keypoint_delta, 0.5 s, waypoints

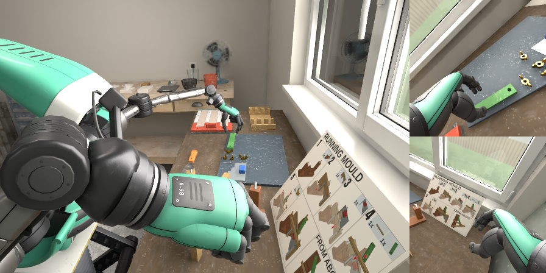R 7 246 250, 11 93 35, 99 -13 3, 36, tips 15 21 124, 24 72 125, 6 72 126, -10 41 66, -22 39 60. L 106 486 1176, 1 100 -1, -98 1 19, 39, tips 15 -20 125, 24 -73 126, 7 -74 125, -10 -40 66, -21 -39 60. Base. Camera 1413, -2 40 92, 100 6 0

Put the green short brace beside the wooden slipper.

R500500500t500500500i500500500m501500500r500500501l500500500 L500553500493500502502501500t500499500i500500500m500500500r500500500l500499499 B500500500
